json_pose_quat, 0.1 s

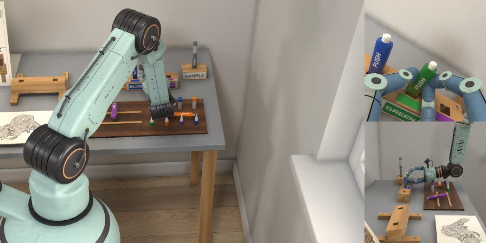R 598 62 873, 82 54 -19, 55 -84 0, 10, tips 0 -18 147, 5 9 142, -6 9 143. Base. Camera -658 -606 2015, 65 29 -70, 41 -91 1
{"arm": {"position": [0.598, 0.062, 0.873], "rotation": [0.184, -0.739, -0.219, -0.610], "gripper": 0.010, "thumb": [0.000, -0.018, 0.147], "index": [0.005, 0.009, 0.142], "middle": [-0.006, 0.009, 0.143]}, "base": [0.000, 0.000, 0.000]}

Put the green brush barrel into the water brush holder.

{"arm": {"position": [0.598, 0.062, 0.875], "rotation": [0.183, -0.739, -0.218, -0.611], "thumb": [0.000, -0.018, 0.145], "index": [0.015, 0.010, 0.144], "middle": [-0.014, 0.010, 0.144]}}
